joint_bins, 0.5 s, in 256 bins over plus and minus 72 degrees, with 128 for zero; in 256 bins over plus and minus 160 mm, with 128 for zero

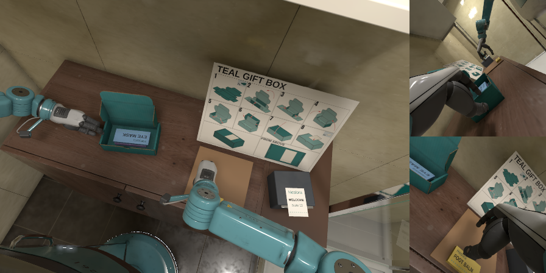R joints 70 57 -95 134 21 -77 88, 408 -197 86, 3 0 -100, 100 -1 3, 36, tips 15 12 124, 15 82 125, 7 44 74. L joints 69 53 -100 78 -10 47 63, 466 188 55, 8 -51 -85, -12 85 -52, 13, tips 15 -27 125, 15 -66 125, 7 -43 74. Torso joints 324. Base. Camera 211 -199 797, 43 5 -90, 28 -96 8

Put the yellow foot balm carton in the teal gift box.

122 141 126 135 122 132 130 93 128 128 128 128 128 128 128 128 128 128 128 128 128 128 128 128 0 128 128 128 128 128 128 128 128 128 128 128 128 128
